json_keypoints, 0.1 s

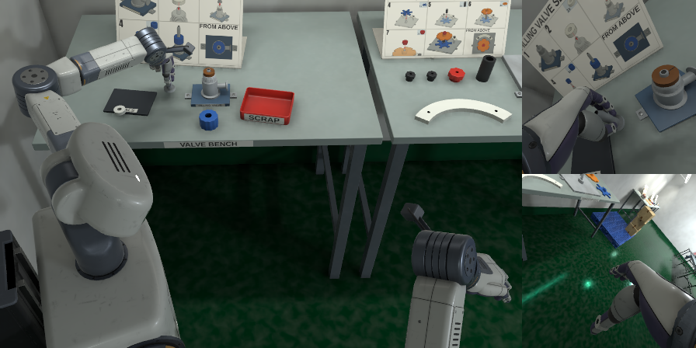R 607 -213 237, 0 0 -100, 100 0 0, 96, tips 15 -12 123, 21 106 124, 4 106 125, -13 107 122, -28 104 102. L 321 785 68, 0 0 -100, -33 -94 0, 10, tips 15 -35 124, 24 -59 125, 6 -60 125, -10 -42 56, -22 -42 51. Base. Camera 117 -511 1046, 25 63 -74, 93 -36 0
{"right": {"points": [607.1, -212.7, 356.7, 549.1, -212.6, 236.7, 665.1, -212.6, 236.7], "thumb": [14.9, -12.0, 123.1], "index": [21.1, 105.6, 124.2], "middle": [3.9, 106.3, 125.3], "ring": [-12.5, 106.7, 121.6], "little": [-28.1, 104.4, 102.2]}, "left": {"points": [320.8, 785.5, 187.8, 316.3, 771.5, 67.8, 326.1, 799.4, 67.8], "thumb": [15.4, -35.2, 124.0], "index": [24.0, -59.0, 125.0], "middle": [6.0, -60.5, 125.1], "ring": [-9.7, -41.6, 56.4], "little": [-21.8, -41.5, 51.1]}, "base": [0.0, 0.0, 0.000]}

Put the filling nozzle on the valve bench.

{"right": {"points": [607.5, -212.7, 356.6, 549.4, -212.7, 236.6, 665.4, -212.6, 236.6]}, "left": {"points": [316.8, 786.7, 166.8, 313.9, 777.1, 46.8, 320.3, 796.0, 46.8], "thumb": [16.2, -49.7, 119.4], "index": [22.7, -53.1, 123.2], "middle": [5.8, -52.5, 121.4], "ring": [-10.7, -43.6, 55.5], "little": [-21.4, -41.6, 51.0]}}
